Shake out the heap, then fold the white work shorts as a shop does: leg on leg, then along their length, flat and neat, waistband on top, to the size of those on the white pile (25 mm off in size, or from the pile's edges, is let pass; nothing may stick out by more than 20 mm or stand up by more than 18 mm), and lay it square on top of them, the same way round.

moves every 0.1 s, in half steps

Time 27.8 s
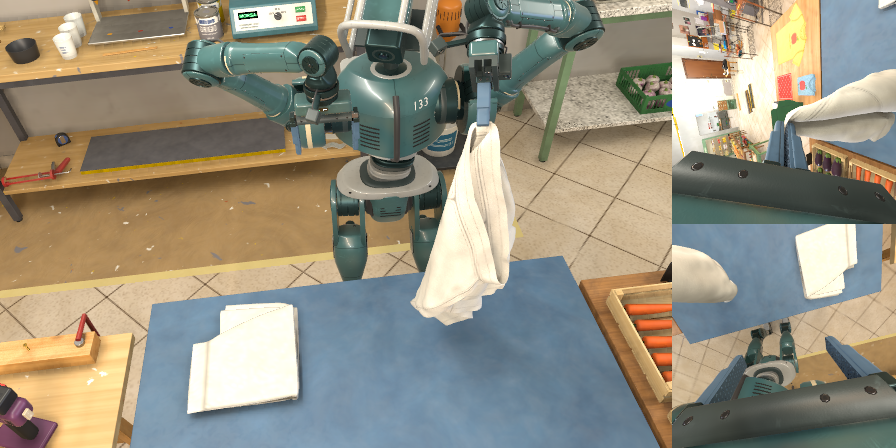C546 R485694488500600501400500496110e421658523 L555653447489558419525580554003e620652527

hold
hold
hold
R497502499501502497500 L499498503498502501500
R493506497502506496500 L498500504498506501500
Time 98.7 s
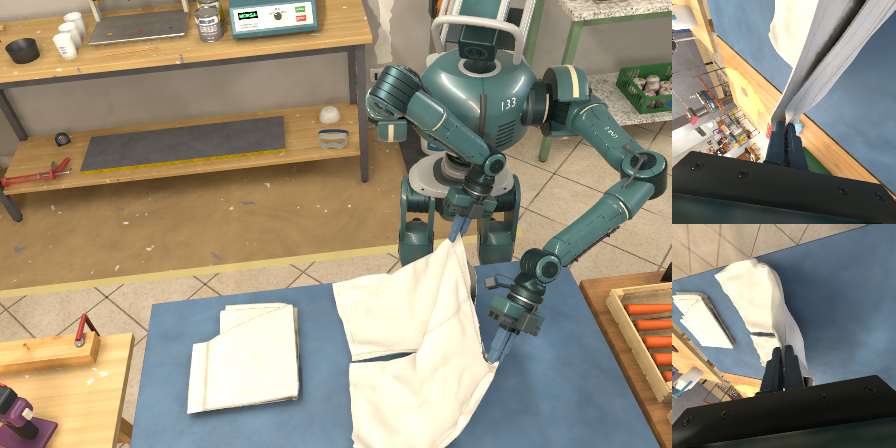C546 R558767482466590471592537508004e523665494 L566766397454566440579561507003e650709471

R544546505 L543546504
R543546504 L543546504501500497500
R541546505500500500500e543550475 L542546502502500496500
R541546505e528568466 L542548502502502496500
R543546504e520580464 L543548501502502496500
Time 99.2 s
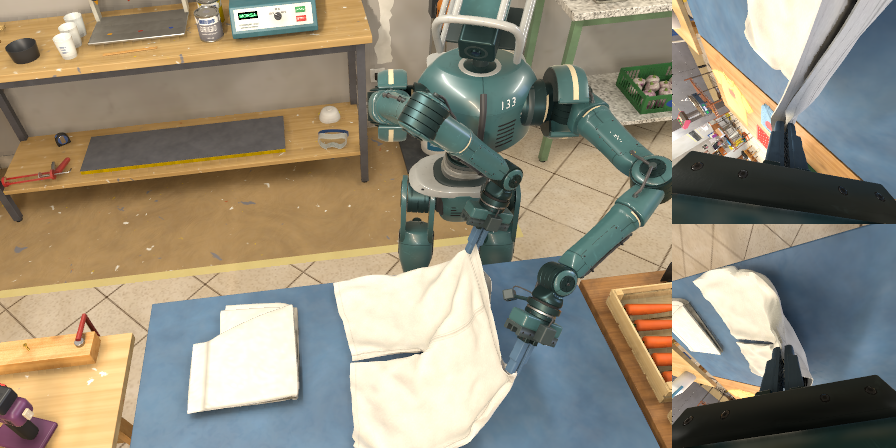C546 R569779484466590471592538508004e536678487 L576778398455568442580559507003e657714472

R543548504e517584468 L542548502502502496500
R541548505e516586473 L542548502502500496500
R538548504e512588478 L540548503502500496500
R538548504e517588486 L542550502502502496500
R538550504e519588493 L540550500502502496500
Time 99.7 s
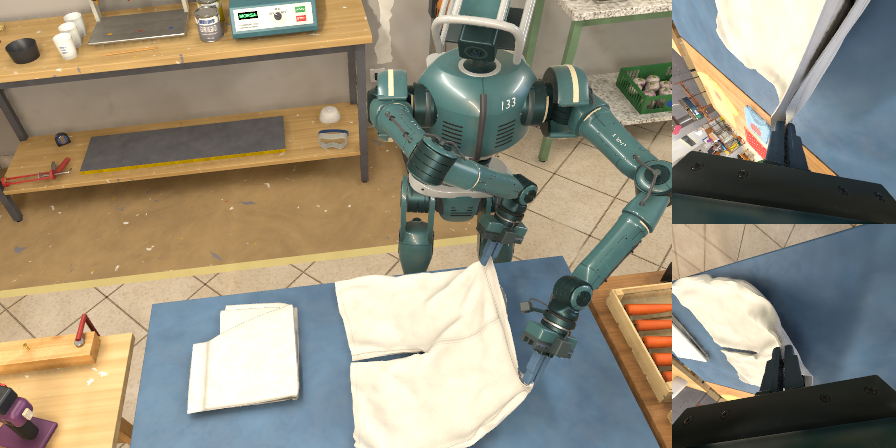C546 R580792485466590471592538509004e540702480 L588791399457571444582556508003e662719474

R538552504e514590496 L539552501502500496500
R537552502e514592503 L539550501501500494500
R538550504500500500500e515588509 L539550501502502496500
R538550504e517582515 L539550501502502496500
R538550504e517582520 L539550501503502493500e504528507
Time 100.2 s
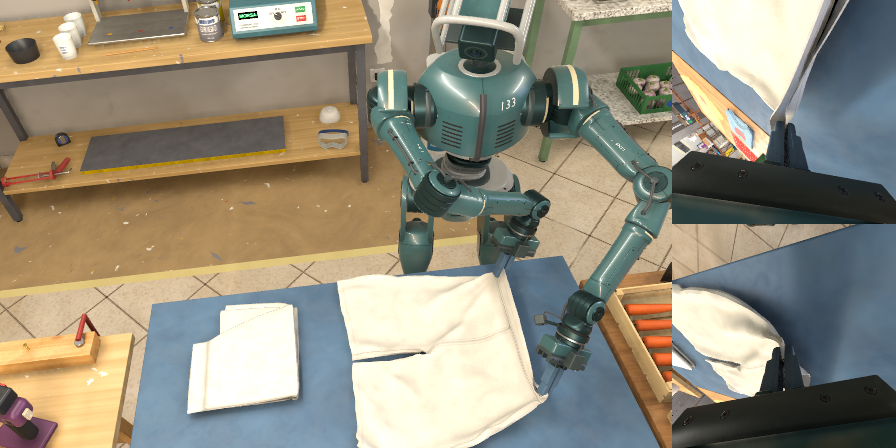C546 R592807486466590471592538509004e545726482 L599807399459574447585553507003e663724475

R538548504e516578525 L539548501503500493500e504530507
R535542503e517566527 L537542502502500496500
R531536504e519550526 L532536501502502496500
R525530503e517538522 L527530502501502494500
R520522501500500500500e514526517 L520522501502500496500
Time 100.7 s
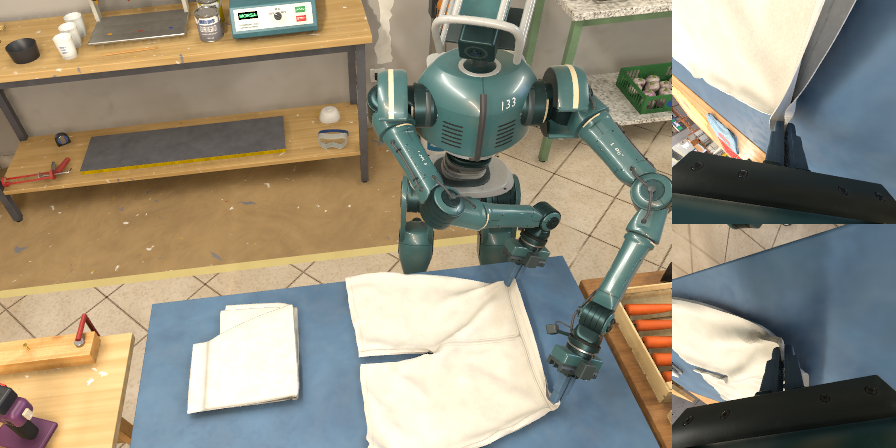C546 R600818487466590471592538509004e550743489 L608817400461577449587549508003e664730477

R513514501e509520513 L514516500
R507510500e501516509 L509510499501500497500
R504504500499500498500e500510504
hold
hold
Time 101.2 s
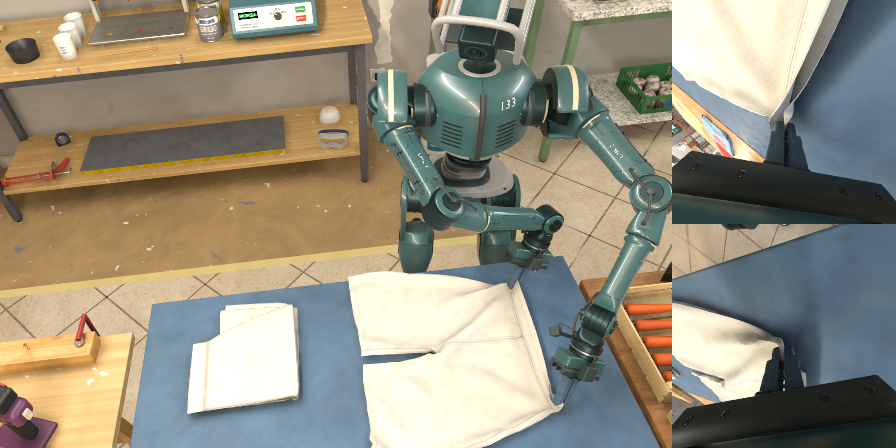C546 R603821487466589471592538508004e551746491 L611820400463578450588547508003e664732477

hold
R500500500500500500514 L500502500500500500513
hold
hold
hold
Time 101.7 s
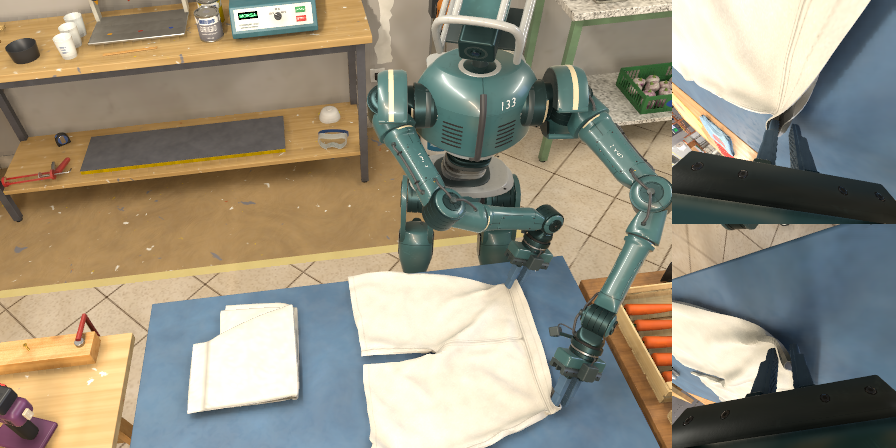C546 R603821487466589471592538508018e551746491 L611820400463578450588547508016e664732477

R503500501501500497512 L500500500500500500508
R503500501500500496500 L502500499
R504500500500500493509 L504500500
R509502499500500493500 L507498500
R512500500500500493500 L511496502
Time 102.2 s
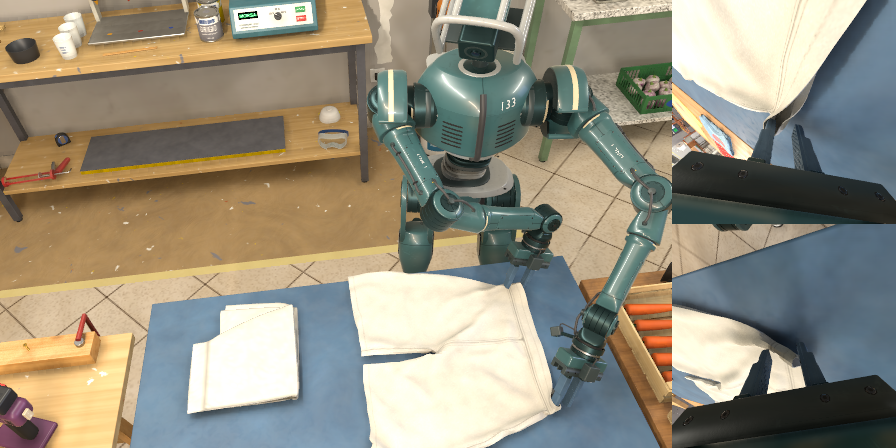C546 R604821487471591471594533508036e550746491 L612820400463578450588547508024e665732478

R513496501500500493500 L515492505
R514490500500500493500 L523486509
R522484500501500490500 L534480516
R526476500500500486504 L539474520501498502503
R527468502501500480500 L535466521504494502500e543474520
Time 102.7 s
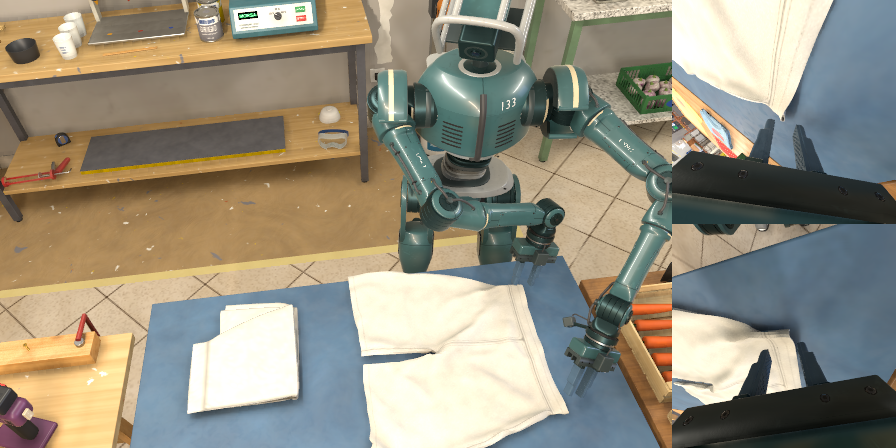C546 R610816487481594472597523508040e549745490 L620815404463578450588547509027e673727480

R519460497501500480505 L522460519508486502500e539480520
R506452487497500485500 L512458516512478504500e529478515
R494446473497500488504 L506462513516474506505
R486442459498500489500 L505462511517472508500
R480442451498500489503 L502464511516472506503
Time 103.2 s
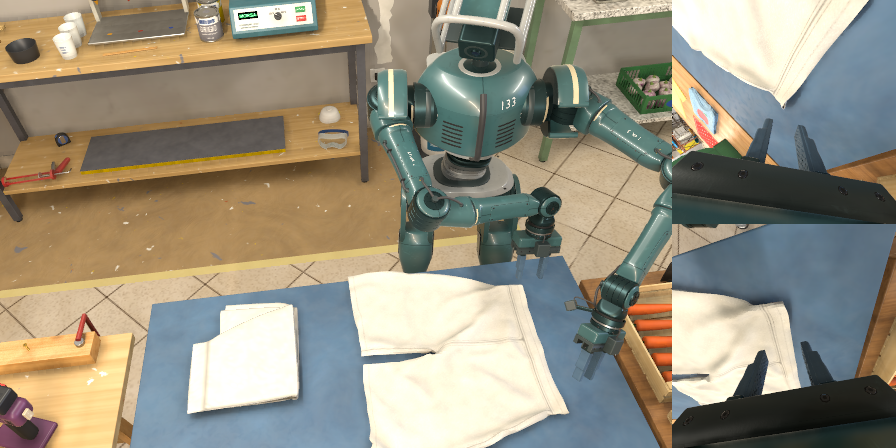C546 R610804482493595471599510508046e541738484 L623805408469582452581549532032e680721484

R477442446496500491500 L503464508516472506500
R474446445496500493500 L502466511519472507500
R475452450495500496500 L502466511519474507500
R473454451493500497500 L504464509516474506505
R470454453493500497500 L504466509516472506500
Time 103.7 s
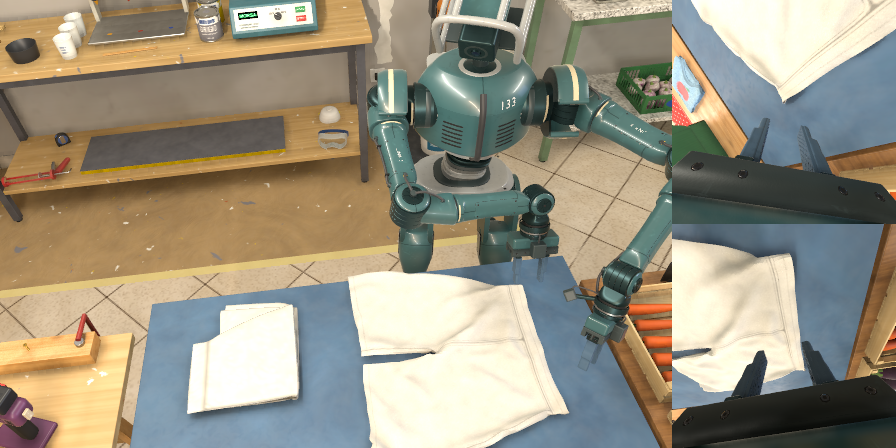C546 R603788466499594466600504508049e529730479 L624794411476588459564546561040e681715485

R468456454493500497500 L504466509513472506500
R466456455493500500500 L505464511510470505500
R464456454493500500500 L506462513506468506500
R463456453493500500500 L506464513506468506500
R461460454492500498500 L508466512506468506504e507476507
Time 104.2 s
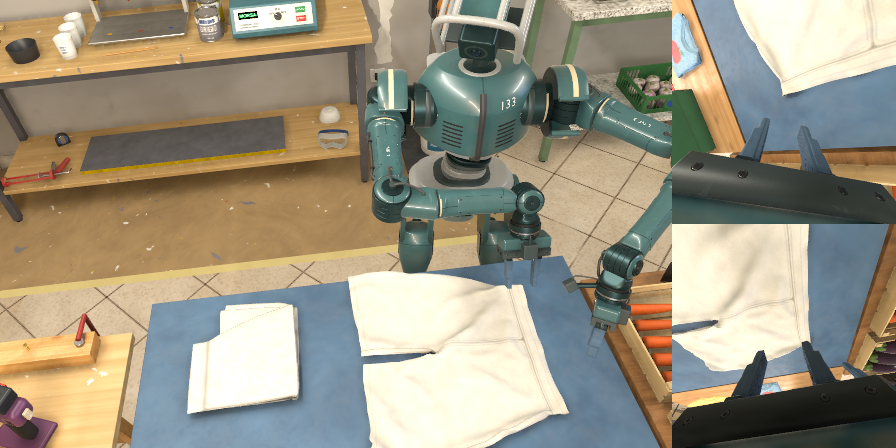C546 R593776453500592460600503508049e518723478 L625784414483590460540544580040e683710486

R458460453492500498500 L508466512506468506500
R456462454493500500500 L509466513505470504500
R455462455493500500500 L510464515505470504500
R454462454492500498500 L509464513506468506500
R451464453492500498500 L509466513506468506500
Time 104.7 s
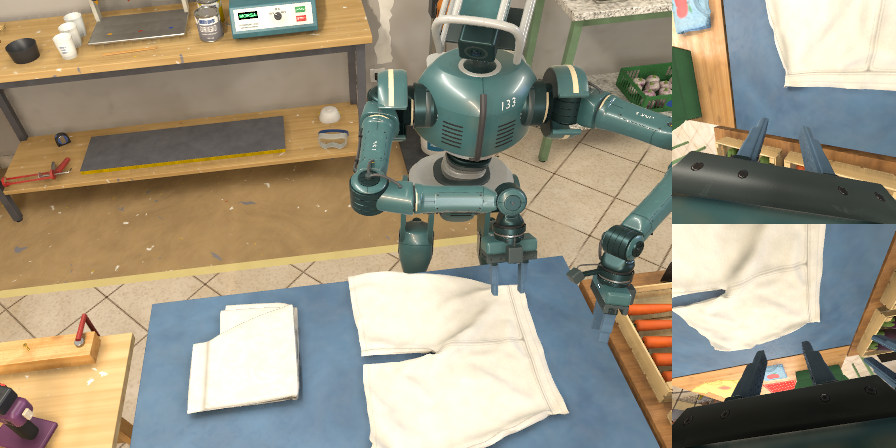C546 R581766441502588453600502508049e506717478 L627774418490591460512541591044e685705488

R447466451493500500500 L510466515505468504503
R445468452493500500500 L511466517505468504500
R444470453493500500500 L511466517504468507500
R442470454492500498500 L511466517506468506500
R443472456492500498500 L511468517505470504500
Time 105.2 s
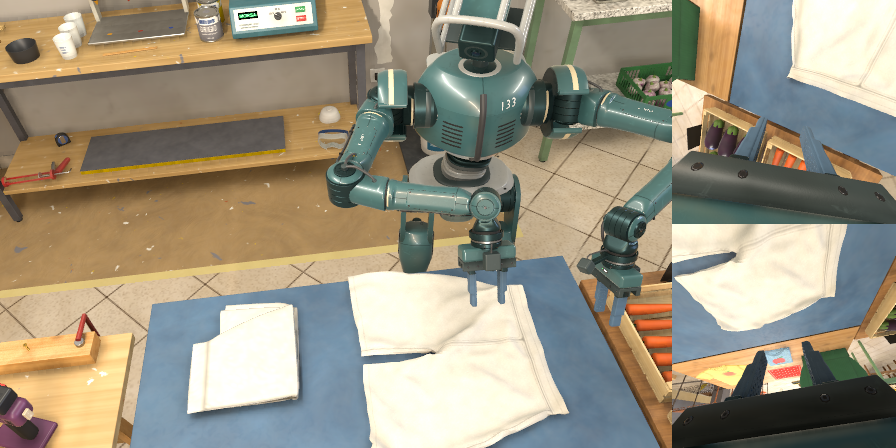C546 R565757428503585447600502508049e494713482 L630765422498593463482536591047e687701491

R443476456493500500500 L511470517505472504500
R449482461493500500500 L511474514505474504503e503480508
R459486469 L508480512505478504500
R470490479497500499500 L504486509502486503500
R480492487497500499500 L503490505501492502500
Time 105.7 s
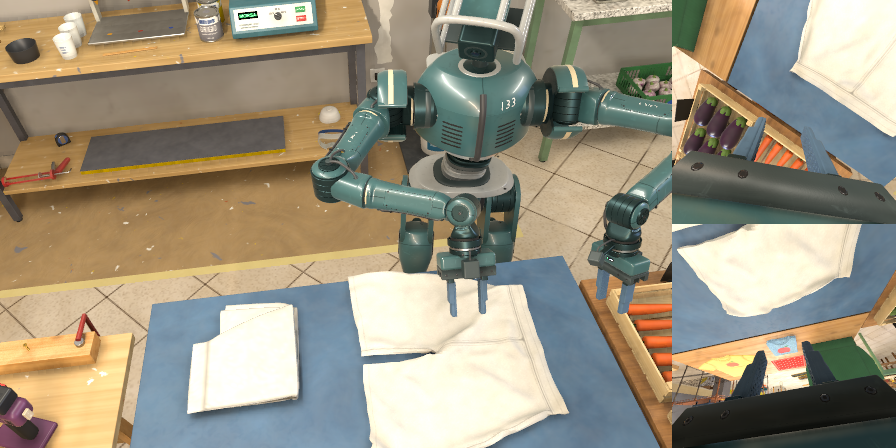C546 R554753419503582443600502508049e486712485 L633759426501594465463533587050e688697493

R488496493 L504494502
L501498502500498500500
L500500500
hold
hold
B500498501
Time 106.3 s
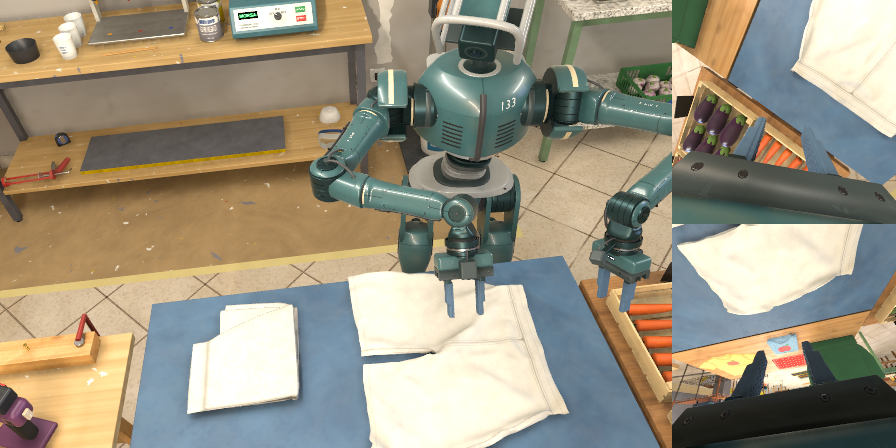C546 R553753418503582443600502508049e485712486 L633759426502594465462532586050e688697493

B500494504
B501487509
B502480513
B503474516
B503470519
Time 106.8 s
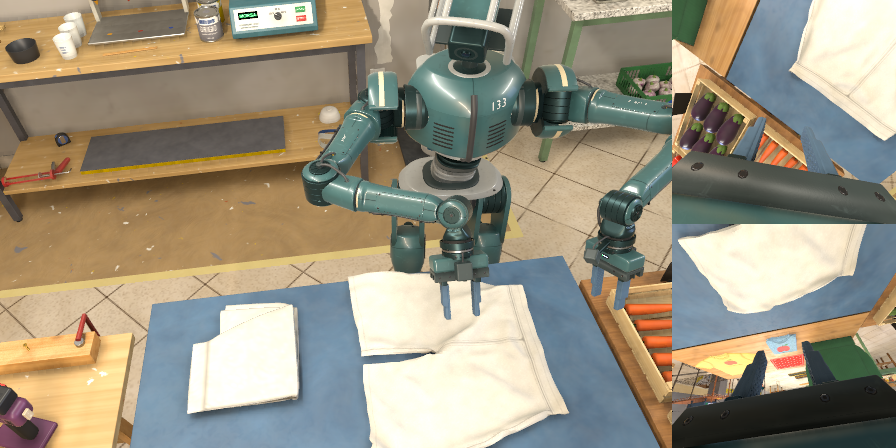C546 R550753417505582443599502512049e479712482 L630759428503594466459532585050e683697497

R499500498 B503468521
B503467522
B503468522
B502470520
B502473518
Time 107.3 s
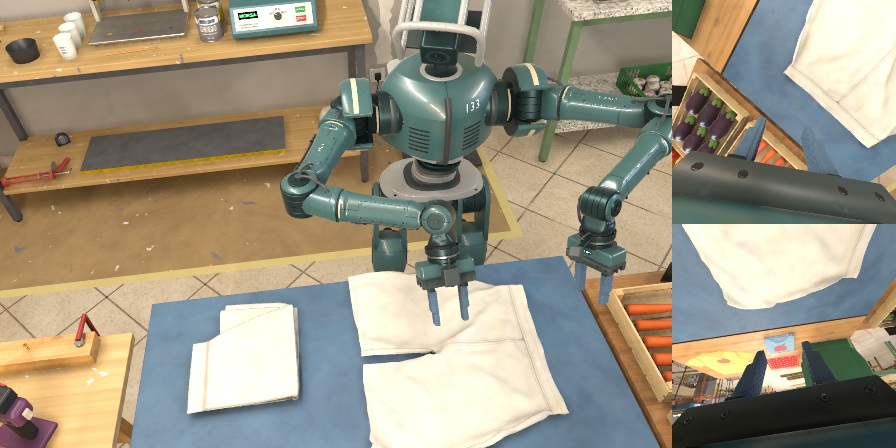C546 R544753415510582444598502520049e469712474 L623759432506594466452532581050e670697505

B502478515
B502483511
B501490506
hold
hold
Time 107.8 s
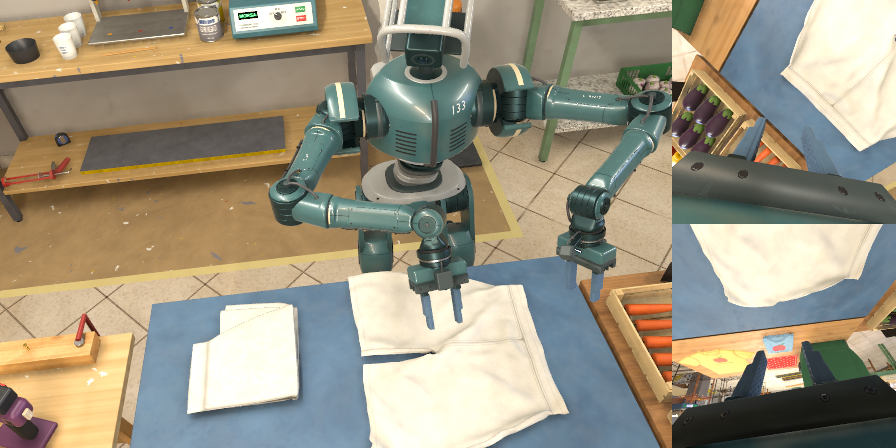C546 R542753413512582444597501523049e464712469 L619759433507594466449533580050e664697508

hold
hold
hold
R500502500 L500502500
R500508500e500508500 L500508500e500508500
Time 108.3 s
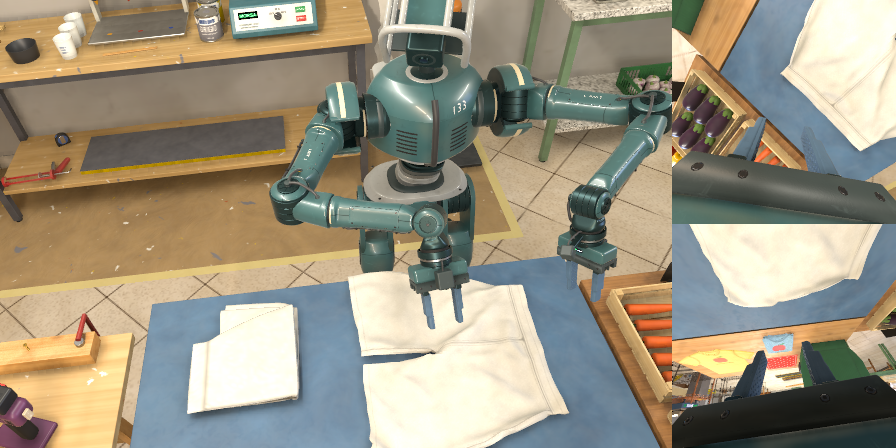C546 R542753413512582444597502523049e464712470 L620759433507594466449533580050e664697508

R500522500e500522500 L500522500e500522500
R500534500e500534500 L500534500e500534500
R500544500e500542500 L500544500e500542500
R500554500e500548500 L500554500e500548500
R500552500e500548500 L500552500e500548500
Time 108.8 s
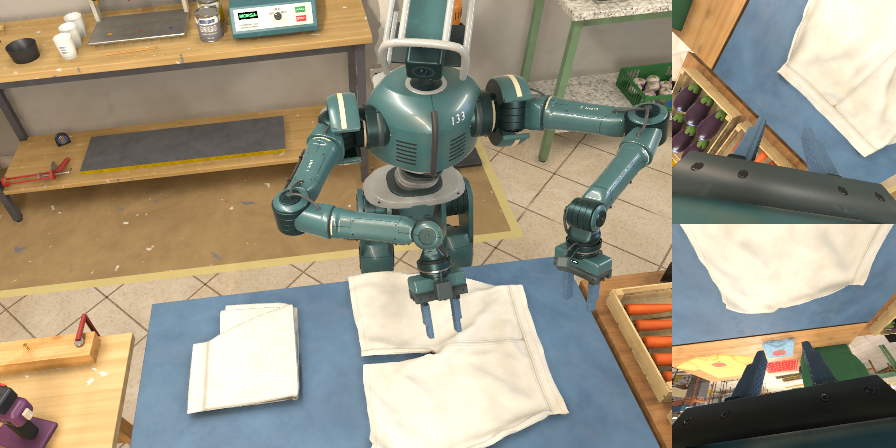C546 R542763413512582444597502523049e464722470 L620769433507594466449532580050e664707508

R500546500e500546500 L500546500e500544500
R500542500e500544500 L500542500e500542500
R500542500e500542500 L500540500e500542500
R500544500e500544500 L500542500e500544500
R500542500e500542500 L500542500e500544500
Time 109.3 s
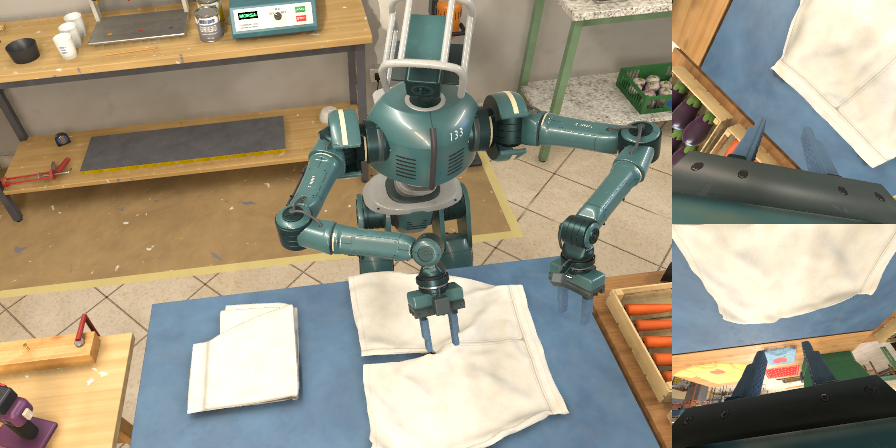C546 R542776413512582444597502523049e464734470 L620782433507594466449533580050e664719508

R500540500e500542500 L500542500e500542500
R500540500e500542500 L500540500e500540500
R500542500e500540500 L500540500e500540500
R500540500e500538500 L500538500e500540500
R500534500e500538500 L500534500e500538500
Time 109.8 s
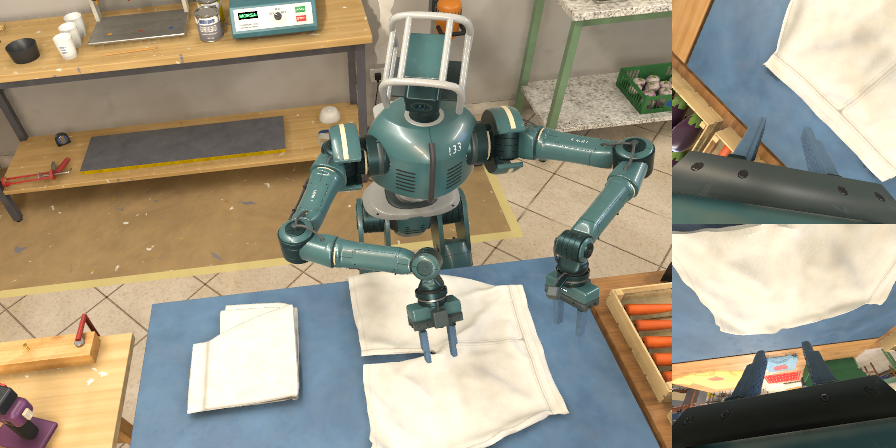C546 R542787413512582444597502523049e464745469 L620793433507594466449533580050e664730508

R500524500e500532500 L500526500e501534502
R500512500e500518500 L500514500e499520503
hold
R500500500
hold
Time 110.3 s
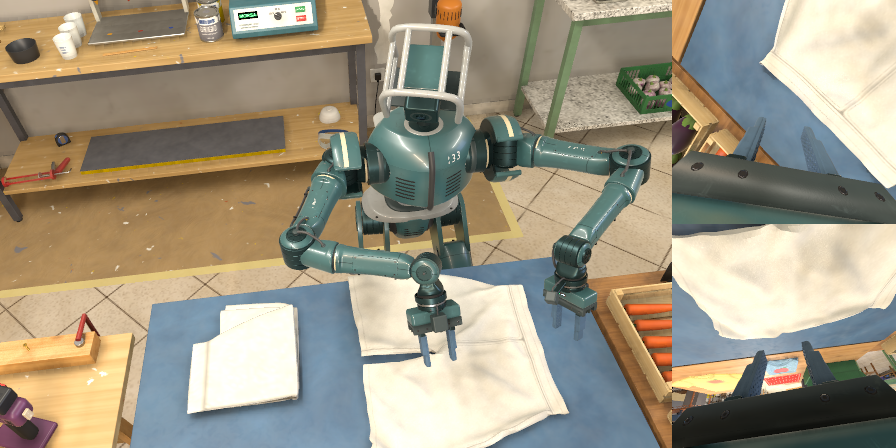C546 R542790413512582444597502523049e464749470 L620796433507594466449532580050e664734508

hold
R496504498 L499502498500498500500
R490504495 L497502495499494503500
R480506487501502497500 L496504491499488506500
R471510481501502494500 L494506487499484506500
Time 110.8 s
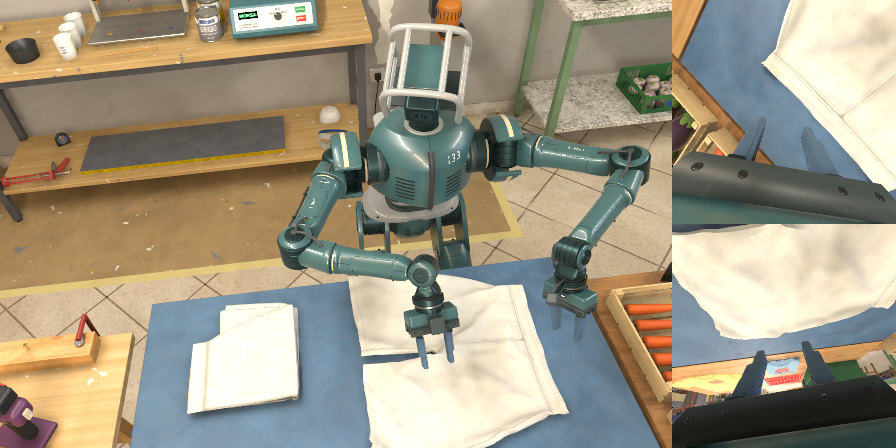C546 R540791412512582444597501523049e463750470 L619796432507594466445532577050e664735507

R464512478501502494500 L492508484500480507500
R458514475501504494500 L491510482499476510500
R457514473502504492500 L490510480499476510500
R457514473502504492500 L491510479499474510500
R457514473501504494500 L490508480498474511500
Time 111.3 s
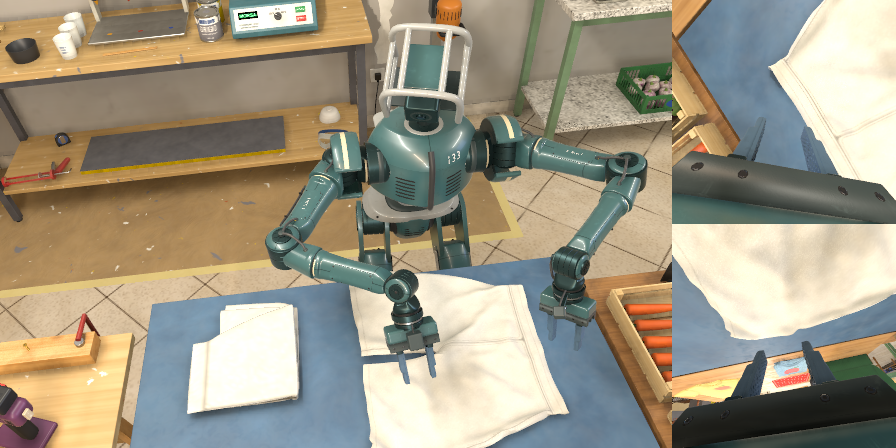C546 R529794405516582445598494519049e455754473 L617799427506594467427527563050e660736502

R458514472501502494500 L491508479497476509500
R458514472501502494500 L491508479498476508500
R457514473501504494500 L490510480499476510500
R457514473500504493500 L491510482499476510500
R457512473500504493500 L491508482499474510500
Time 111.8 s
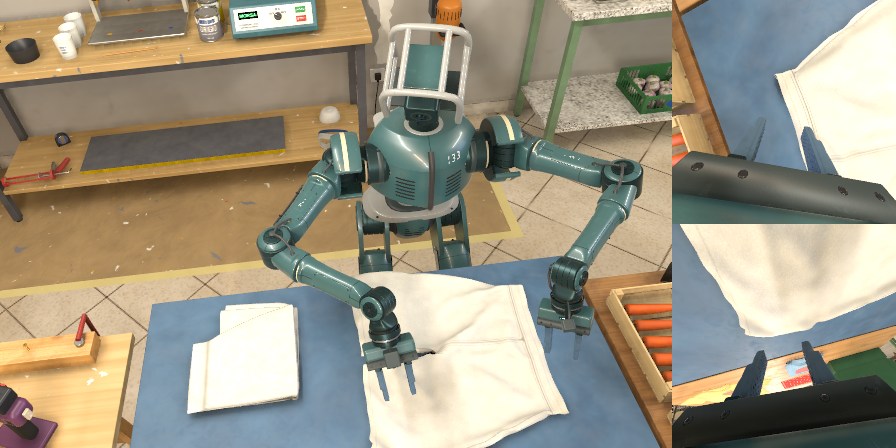C546 R517798397519581445598488516049e449757477 L614801421505594467412520543050e657738498

R458514475503502493500 L490508480497474509500
R458514475503502493500 L491508479497476509500
R457514473501504494500e490500506 L491508479499476510500
R458514472501504494500 L490510480499476510500
R458514472500502493500 L490510480499476510500
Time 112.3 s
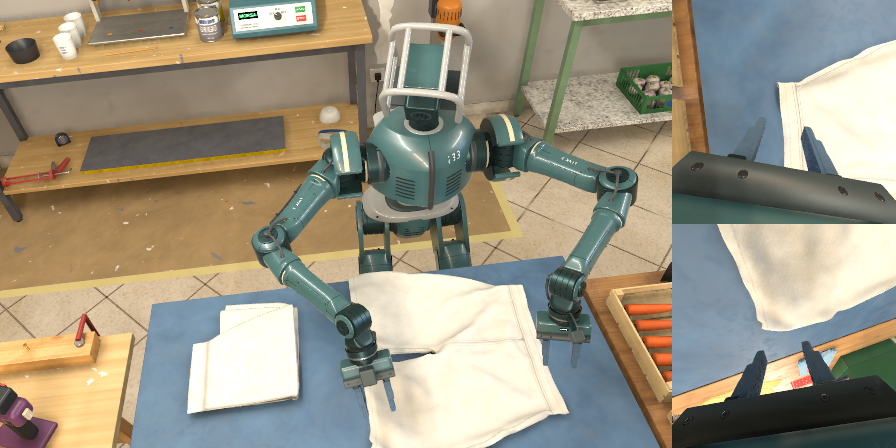C546 R506802390522581446598482513049e446758479 L612804416504594467403512520050e653740494

R457516473500502493500 L491508479499476510500
R457512473501504494500 L490508480497476509500
R458512475501504494500 L493508481497474509500
R463512476501502494500 L493508481498478508500
R468510480501502494500 L493506485500482507500
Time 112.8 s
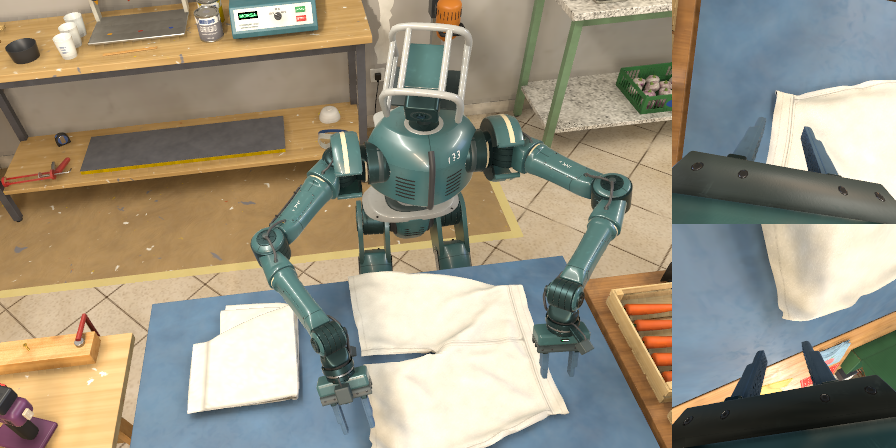C546 R494806383526580446597476510049e445761480 L609806411503594466400503498050e649742491

R479506485 L494504490499488506500
R487504491501502497500 L497502495499492503500
R495502496
R497502499
L500500500
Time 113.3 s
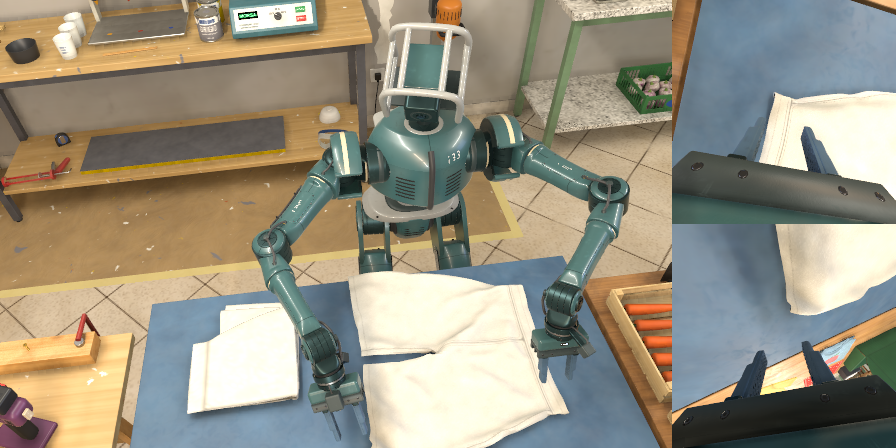C546 R491807380527580446596474509049e446761479 L608807409503594466400500491050e647742490

hold
R503500501 L501500497
R508500502501500502500 L500502496
R514500503503500505500 L499506491501500502497
R525502505505500508500 L500510486503500501500
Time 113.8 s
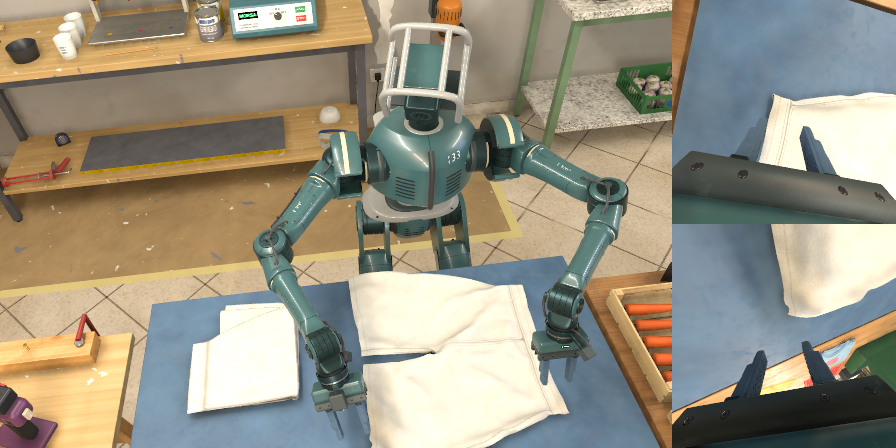C546 R493807381525582448597476509049e447761479 L609807408503594467400500491047e647743489

R536506508508498512497 L501512480503500501500
R539508508509498513500 L500514478503500501500
R536510508509500513500 L500516478504500500500
R533512507509500513500 L499518479504500500500
R528512506509498513500 L499520484503500501497
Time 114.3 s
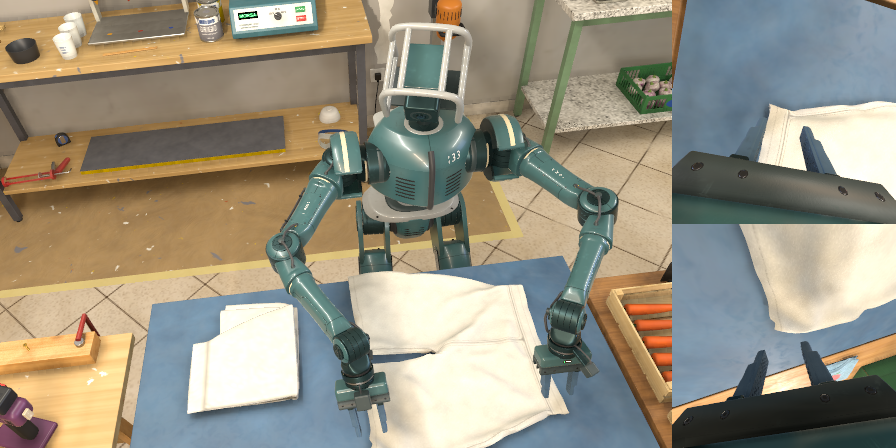C546 R502809383515588455599488508046e455759474 L608812402503596471400500491047e640746485

R523514507509498513500 L501518487503500501500
R520518506509498513496 L501518490504500500496
R515518505509498513500 L500520493504500500500
R508518505508500512500 L500520496503500501500
R504520502505500508500 L501522497
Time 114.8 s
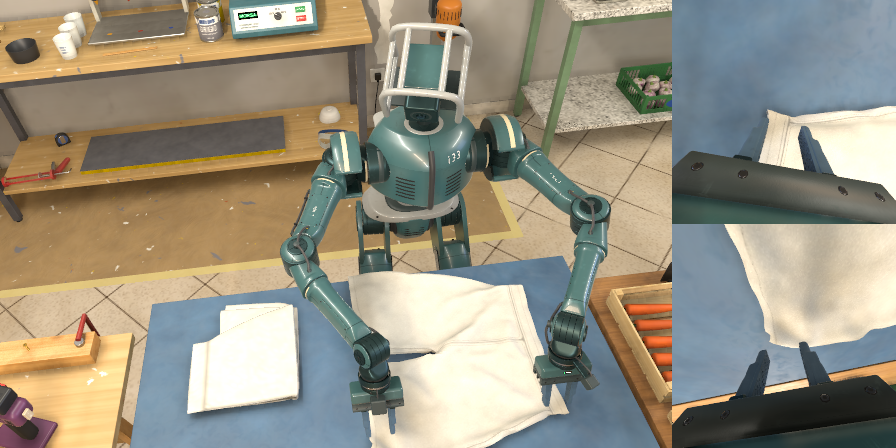C546 R506814385505592462600499509042e464759470 L609817400502596474400500491042e636750483

R500524500503500505500 L499522498
R500532500 L500522500500500500500
R500534500 L500522500
R500528500 L500518500
R500518500 L500512500e496498498
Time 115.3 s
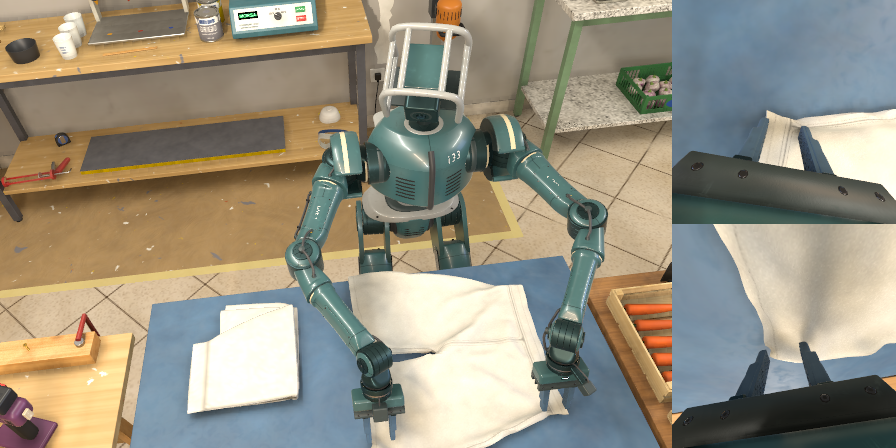C546 R506822385503593463600500509042e466762470 L609823400502596474400500491042e635753482

R500508500 L500504500500500500497
L500500500500500500509
R500500500
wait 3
R500502500 L500502500
R500504500 L500504500
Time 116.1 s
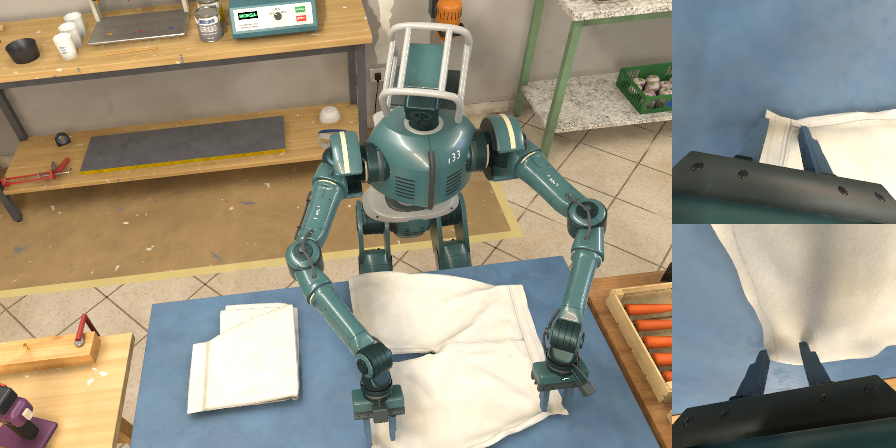C546 R506822385503593462600500509042e466762470 L609823400502596474400500491041e635753482

R500506500 L500506500
R500506500 L500508500
R500508500 L500508500
R500508500 L500506500
R500506500 L500506500
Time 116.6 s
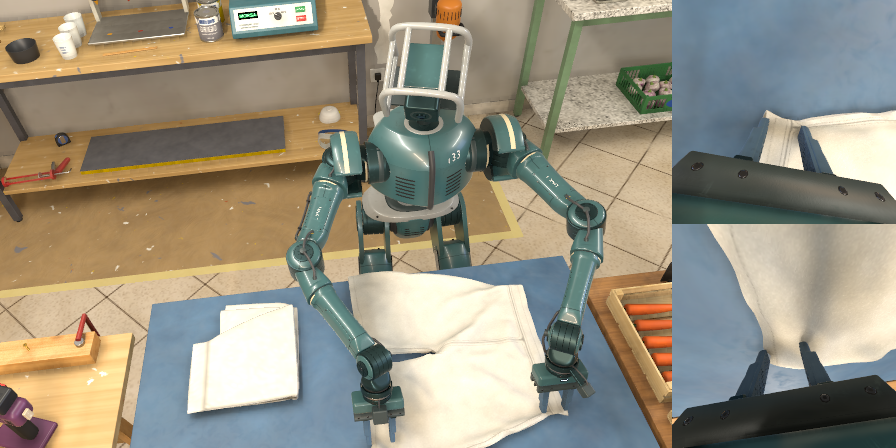C546 R506824385503593462600500509042e466763470 L609825400502597474400500491041e635753482

R500506500 L500508500
R500508500 L500508500
R500508500
R502508499500500500493 L500508500500500500494
R502508499
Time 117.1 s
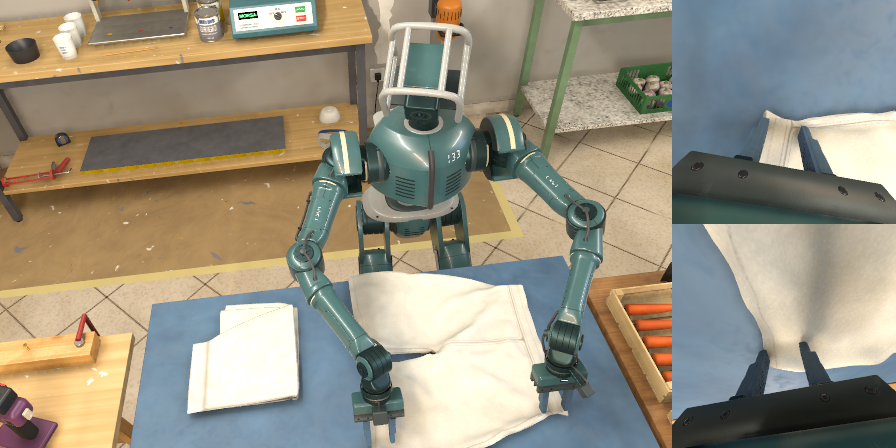C546 R506826385503593462600500509042e467764470 L609825400503596474400500491041e634754482

R500508500
L498510501
R497510499501500502495 L498510501501500502495
hold
hold
